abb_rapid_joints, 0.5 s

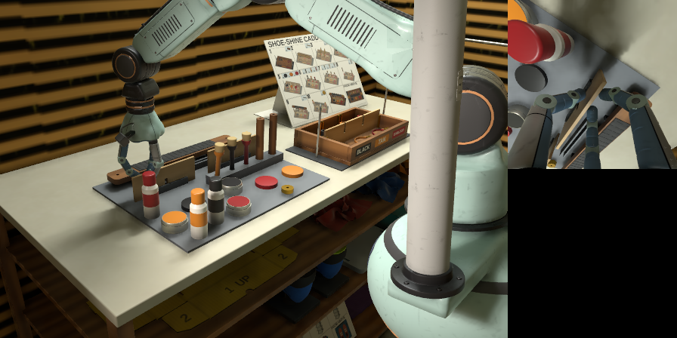R joints -20 47 73 -3 52 20, 563 209 66, 1 0 -100, 100 3 1, 24, tips 0 -20 146, 17 10 146, -17 10 146. Torso joints 271. Base. Camera -279 709 527, 64 -64 -43, -70 -71 2
MoveAbsJ [-19.7,47.3,72.9,-3.5,51.8,20.0], vmax, fine, tool0;
g_MoveTo 23.9;
Set_thumb [0.0,-20.1,146.5];
Set_index [17.4,9.9,146.3];
Set_middle [-17.3,9.8,146.3];
Set_torso [271.2];
Set_base [0.0,0.0,0.0];

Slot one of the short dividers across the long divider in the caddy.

g_MoveTo 7.8;
Set_thumb [0.0,-10.4,146.5];
Set_index [10.1,6.2,146.3];
Set_middle [-10.1,6.1,146.4];
Set_base [0.0,0.1,0.0];
